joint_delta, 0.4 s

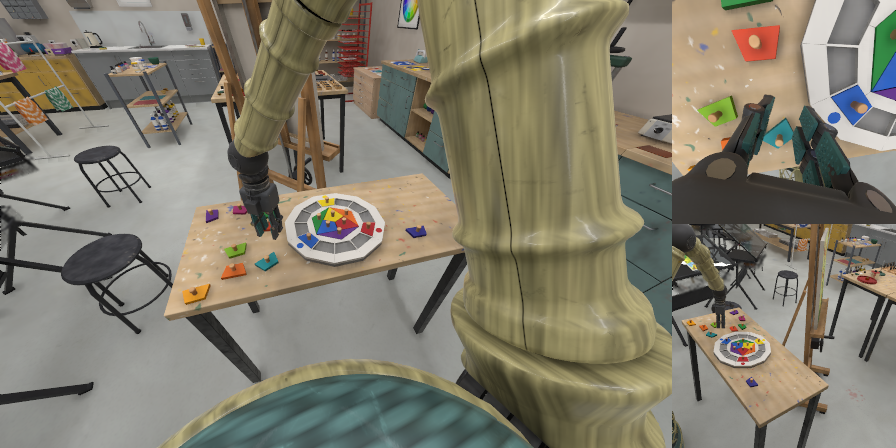R joints 148 -1 24 113 -19 -39 71, 646 -17 884, 0 0 -100, -58 -82 0, 36. Torso joints 495. Base. Head -21 43. Camera 128 -30 1348, 68 -26 -68, -36 -93 0

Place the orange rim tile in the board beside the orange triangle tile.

R517398535498609529648500 B500500500 E501500
